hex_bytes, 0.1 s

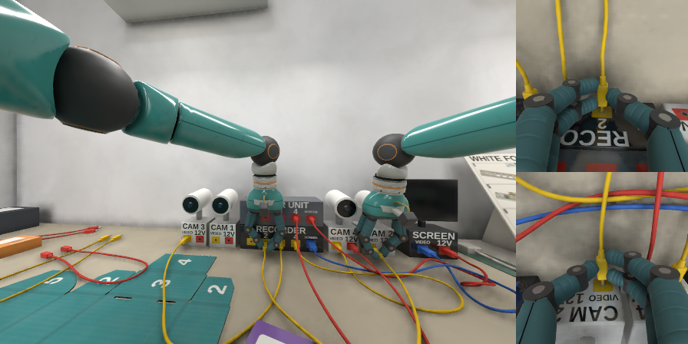R 286 186 408, 1 98 21, -100 -1 9, 6, tips 0 -12 145, 12 11 146, -12 11 146. L 19 183 441, 2 99 13, -99 0 12, 6, tips 0 12 145, 12 -11 146, -12 -11 146. Base. Head 7 0. Camera 1064, 0 0 100, 100 0 0

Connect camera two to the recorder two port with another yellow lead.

7E58027FC800800800FFF8008008008008008008008008007E4809806800800800FFF800800800800800800800800800800800800800800
